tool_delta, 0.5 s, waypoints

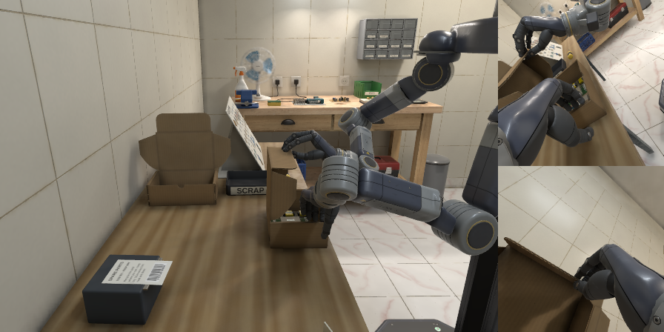R 105 279 942, -98 21 -5, -21 -98 0, 0, tips 14 41 124, 20 53 125, 1 54 125, -13 53 121, -27 50 109. L 172 408 753, -3 98 21, 0 21 -98, 46, tips 14 -17 124, 21 -78 126, 4 -78 125, -13 -78 121, -27 -79 109. Base. Camera 1289, 0 32 95, 100 1 0

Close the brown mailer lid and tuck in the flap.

R499492506502500501500t507538478i500480490m504486493r502493497l500500500 L496499486495503490503t501501500i500501499m499497505r500500500l500500500 B500500500
